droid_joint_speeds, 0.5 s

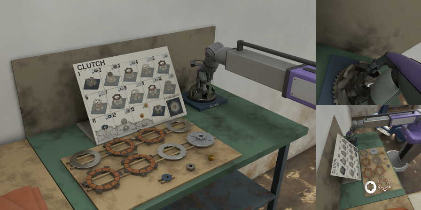R joints -5 89 251 -17 -57 32, 886 39 62, -1 2 -100, 93 -37 -2, 66, tips 15 8 122, 24 87 123, 7 91 122, -9 30 74, -18 31 66. Torso joints 638. Base. Camera -258 863 656, 80 -42 -44, -46 -89 1

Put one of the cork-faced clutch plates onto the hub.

[0.00, 0.15, 0.004, 0.02, -0.14, -0.05, 0.32, 0.000, 0.000, 0.000, 0.000, 0.000, 0.000, 0.001, -0.014, 0.001, 0.000, 0.002, 0.005, -0.001, 0.001, 0.003, 0.000, 0.000, 0.000, 0.000]
